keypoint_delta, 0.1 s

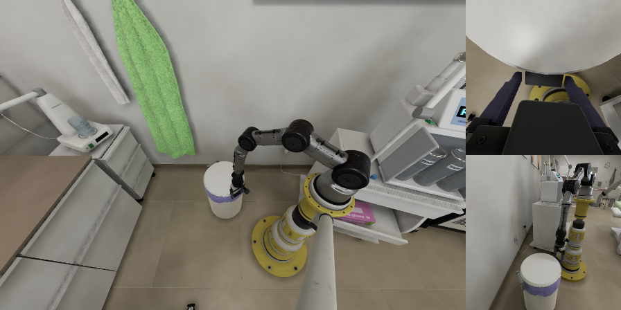R 28 954 481, 0 100 0, 82 0 58, 71. Camera 1403, 0 76 65, 100 0 0

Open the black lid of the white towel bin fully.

R501500500502500502495501497
